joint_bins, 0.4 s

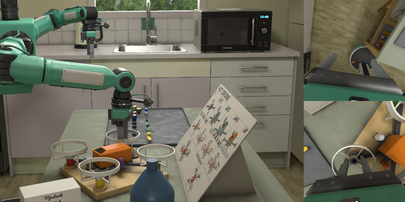R joints 74 97 -85 103 -90 80 31, 410 -631 854, -1 0 -100, -42 -91 0, 38. L joints 108 65 -90 130 106 -97 66, 417 276 1023, 0 0 -100, 0 -100 0, 110. Torso joints 563. Base. Camera 158 -2013 1341, 24 94 -24, 97 -25 -1

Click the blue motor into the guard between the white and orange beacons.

144 130 133 130 131 149 128 87 129 128 128 128 129 127 128 255 127 128 128 128
